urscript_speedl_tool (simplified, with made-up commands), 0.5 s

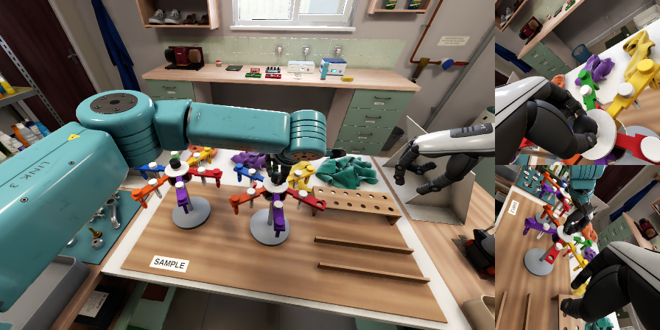R 322 261 246, 0 100 0, -76 0 65, 9, tips 15 29 124, 15 64 125, 6 43 74. L 80 358 365, 0 100 0, 28 0 -96, 22, tips 19 -28 124, 23 -67 125, 5 -63 124. Base. Head 8 41. Camera 632, 0 65 76, 100 0 0

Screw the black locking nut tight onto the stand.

right: speedl(in_tool([0.000, 0.000, 0.000, 0.00, 0.00, 0.00]), a=5)
right: rq_move(231)
right: set_thumb([0.000, 0.000, 0.000])
right: set_index([0.000, 0.000, 0.000])
right: set_middle([0.000, 0.000, 0.000])
left: speedl(in_tool([-0.002, -0.001, 0.012, 0.00, 0.00, 0.12]), a=5)
left: rq_move(238)
left: set_thumb([-0.003, -0.034, -0.018])
left: set_index([-0.001, 0.018, -0.008])
left: set_middle([0.000, 0.016, -0.007])
set_base([0.000, 0.000, 0.000])
set_head([0.00, 0.00])
